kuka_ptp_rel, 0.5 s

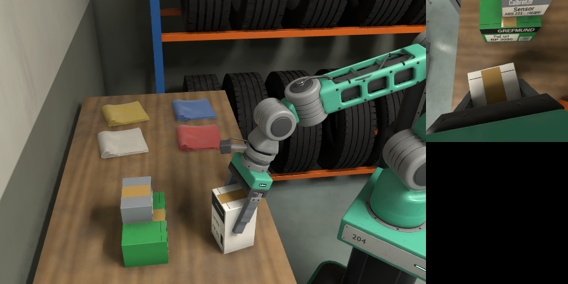R joints 44 -27 50 92 -7 45 -7, 414 -302 81, 30 -18 -94, -52 -85 -1, 80. Torso joints 470. Camera 1001 77 750, -67 -50 -55, -60 80 1

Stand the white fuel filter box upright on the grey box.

PTP_REL {A1 -0.25, A2 -0.37, A3 -1.22, A4 -0.49, A5 0.16, A6 2.01, A7 0.47}
GRIP(69.9)
